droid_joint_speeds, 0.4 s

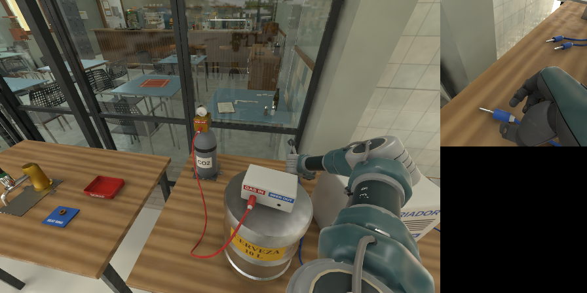R joints 76 87 -123 67 -136 47 -19, 325 -796 42, 42 -34 -84, -62 -78 0, 14, tips 15 27 124, 15 67 125, 6 43 74, -10 40 66, -22 39 60. Torso joints 729. Base. Head -44 36. Camera 114 -68 666, 58 -56 -59, -70 -72 0

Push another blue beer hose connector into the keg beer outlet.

[-0.21, -0.22, -0.08, -0.29, 0.15, -0.21, 0.11, 0.85, 0.000, 0.000, 0.000, 0.000, 0.000, 0.000, 0.000, 0.000, 0.000, 0.000, 0.000, 0.000, 0.000, 0.000, 0.000, 0.000, 0.000, 0.000, 0.000, 0.00, 0.00]
